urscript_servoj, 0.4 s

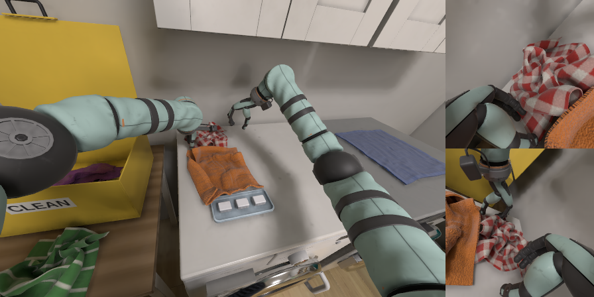R joints 88 45 -21 58 106 -105 6, 712 -228 188, 0 0 -100, 67 74 0, 35, tips 13 15 105, 18 63 106, 4 63 105. L joints 129 15 -122 48 121 -56 76, 717 -48 110, 0 0 -100, -100 0 0, 31, tips 13 -18 105, 18 -61 105, 4 -61 105. Torso joints 121. Base. Head -15 22. Camera 245 -25 472, 74 -24 -63, -25 -97 8
servoj([1.5322, 0.7889, -0.3711, 1.0062, 1.8461, -1.8404, 0.1075]) # right
rq_move(143) # right
set_thumb([0.013, 0.015, 0.105]) # right
set_index([0.018, 0.063, 0.106]) # right
set_middle([0.004, 0.063, 0.105]) # right
servoj([2.2487, 0.2639, -2.1316, 0.8401, 2.1206, -0.9727, 1.3280]) # left
rq_move(158) # left
set_thumb([0.013, -0.018, 0.105]) # left
set_index([0.018, -0.061, 0.105]) # left
set_middle([0.004, -0.061, 0.105]) # left
set_torso([0.121])
set_base([0.000, 0.000, 0.0000])
set_head([-0.2616, 0.3854])

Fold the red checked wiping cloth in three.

servoj([1.5360, 0.7848, -0.3715, 0.9933, 1.8431, -1.8383, 0.0994]) # right
rq_move(142) # right
set_thumb([0.013, 0.014, 0.105]) # right
set_index([0.018, 0.063, 0.105]) # right
servoj([2.2207, 0.2505, -2.1396, 0.8330, 2.0935, -0.9481, 1.3382]) # left
rq_move(160) # left
set_base([0.000, 0.000, 0.0001])
